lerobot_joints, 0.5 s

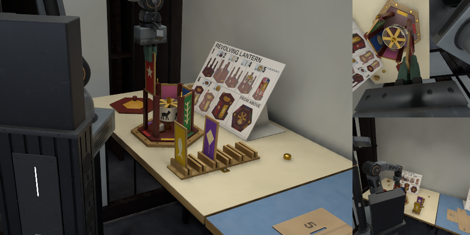R joints 60 -18 131 0 67 80, 192 -229 1093, 1 0 -100, -64 77 -1, 3. Torso joints 506. Base. Camera -1200 -533 1449, 92 14 -37, 16 -99 2
{"j1.pos": 60.1, "j2.pos": -17.8, "j3.pos": 130.8, "j4.pos": 0.2, "j5.pos": 66.7, "j6.pos": 80.4, "grip.pos": 3, "t1.pos": 506.5, "forward.pos": 0.0, "left.pos": 0.0, "turn_left.pos": 0.0}

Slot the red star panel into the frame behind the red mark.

{"j1.pos": 60.2, "j2.pos": -12.1, "j3.pos": 138.1, "j4.pos": 0.2, "j5.pos": 53.6, "j6.pos": 80.2, "grip.pos": 0, "t1.pos": 506.5, "forward.pos": -0.1, "left.pos": 0.0, "turn_left.pos": 0.0}
